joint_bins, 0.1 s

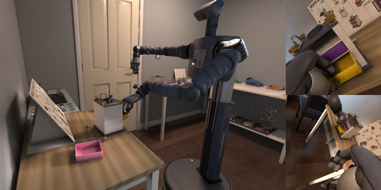R joints 75 90 -74 98 124 -74 -67, 420 -430 267, 0 1 -100, 34 94 1, 29, tips 15 25 124, 24 69 125, 6 69 125, -10 40 66, -22 40 59. L joints 53 12 -81 85 0 -92 96, 598 30 81, 28 10 -95, -88 -38 -30, 0, tips 14 -39 124, 23 -53 125, 7 -53 125, -10 -43 56, -22 -41 51. Torso joints 757. Base. Camera 744 903 437, -27 -93 -26, -96 27 3

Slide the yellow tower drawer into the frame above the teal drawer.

128 128 128 128 128 128 128 77 128 128 128 128 128 128 128 128 128 128 128 128 128 128 128 128 128 128 128 128 128 128 4 128 129 128 128 127 128 128 127 128 128 128 128 128 128 128 128 128 128 128
